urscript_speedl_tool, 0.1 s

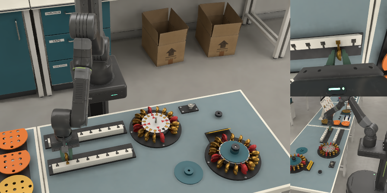R -288 1292 1094, 0 100 0, -96 0 -30, 21. Base. Camera 1313, 2 65 76, 100 -3 0

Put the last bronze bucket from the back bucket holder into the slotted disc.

speedl(in_tool([0.000, 0.000, 0.000, 0.00, 0.00, 0.00]), a=5)
rq_move(255)
set_base([0.000, 0.000, 0.00])
